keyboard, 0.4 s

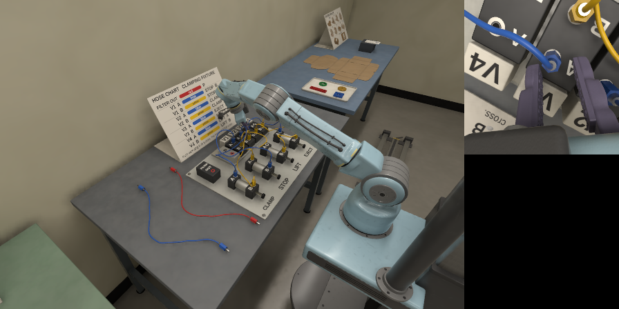R 58 666 1015, 44 90 3, 6 0 -100, 26. Base. Camera 747, -1 64 76, 100 1 0

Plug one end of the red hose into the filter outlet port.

> a19 r79 s10 q5 j3
